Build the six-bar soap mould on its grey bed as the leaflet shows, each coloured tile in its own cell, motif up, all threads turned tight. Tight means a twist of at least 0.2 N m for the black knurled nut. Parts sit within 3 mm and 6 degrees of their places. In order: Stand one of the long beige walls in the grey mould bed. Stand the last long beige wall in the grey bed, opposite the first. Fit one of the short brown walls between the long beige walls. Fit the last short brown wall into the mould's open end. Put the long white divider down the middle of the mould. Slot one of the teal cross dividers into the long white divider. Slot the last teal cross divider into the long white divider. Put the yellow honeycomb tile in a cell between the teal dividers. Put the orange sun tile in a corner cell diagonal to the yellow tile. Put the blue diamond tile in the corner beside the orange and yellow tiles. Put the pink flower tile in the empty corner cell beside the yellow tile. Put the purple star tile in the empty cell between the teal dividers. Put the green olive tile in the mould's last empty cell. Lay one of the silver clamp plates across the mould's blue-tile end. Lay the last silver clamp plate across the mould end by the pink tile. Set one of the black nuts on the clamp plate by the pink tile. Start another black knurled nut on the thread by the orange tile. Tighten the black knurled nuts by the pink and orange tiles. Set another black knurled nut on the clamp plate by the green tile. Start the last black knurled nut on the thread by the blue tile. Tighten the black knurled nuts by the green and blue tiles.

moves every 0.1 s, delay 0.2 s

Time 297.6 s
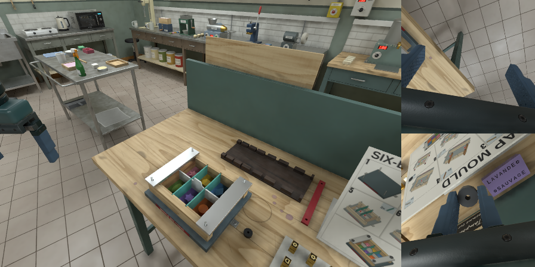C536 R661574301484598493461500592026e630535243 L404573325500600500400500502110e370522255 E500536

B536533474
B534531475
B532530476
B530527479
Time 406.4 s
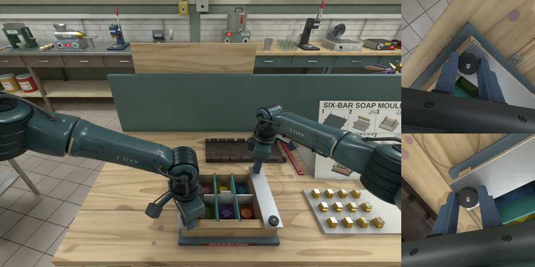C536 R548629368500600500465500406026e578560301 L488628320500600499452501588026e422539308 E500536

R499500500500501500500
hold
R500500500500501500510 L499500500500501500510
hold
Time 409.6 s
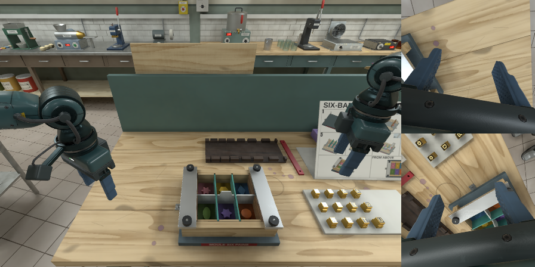C536 R582584331500600500461500408070e620542268 L438595322500600500415500553070e379524279 E500536

hold
hold
hold
hold
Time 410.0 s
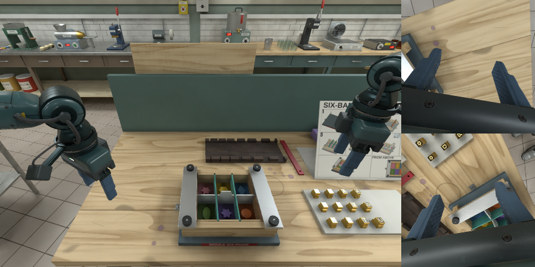C536 R582584331500600500461500408070e620542268 L438595322500600500415500553070e379524279 E500536

done
